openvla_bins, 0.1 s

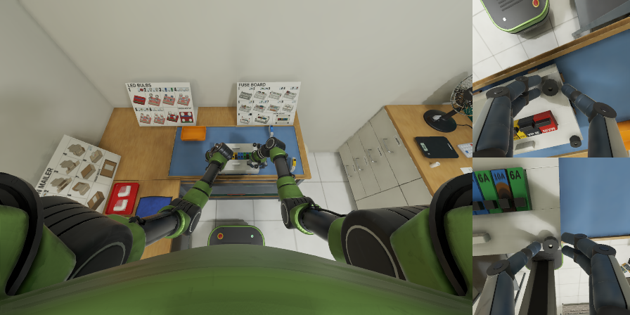R 123 51 1021, 2 46 89, 100 -3 0, 31, tips 0 -25 146, 12 24 147, -12 23 146. L -123 53 1021, 1 47 88, -90 -39 21, 31, tips 0 25 145, 12 -24 146, -12 -24 146. Base. Head 0 63. Camera 1027, 0 -45 -89

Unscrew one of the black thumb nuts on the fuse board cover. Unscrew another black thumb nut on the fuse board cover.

128 128 128 128 146 163 56 128 130 128 128 126 128 128 127 128 128 128 128 128 146 163 58 128 127 128 128 129 128 128 130 128 128 128 128 128 128
